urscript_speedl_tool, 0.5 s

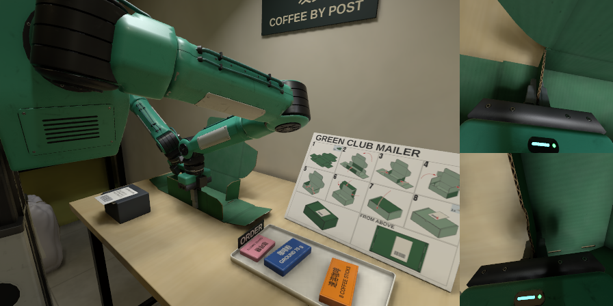R -122 416 813, 1 100 0, 69 -1 73, 3. L -174 409 1016, 31 89 33, 73 0 -68, 3. Base. Camera 436, 0 27 96, 100 1 0

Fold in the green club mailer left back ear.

speedl(in_tool([0.000, 0.000, 0.000, 0.00, 0.00, 0.00]), a=5) # right
rq_move(255) # right
speedl(in_tool([-0.005, 0.000, 0.006, 0.00, 0.11, 0.00]), a=5) # left
rq_move(255) # left
set_base([0.000, 0.000, 0.000])
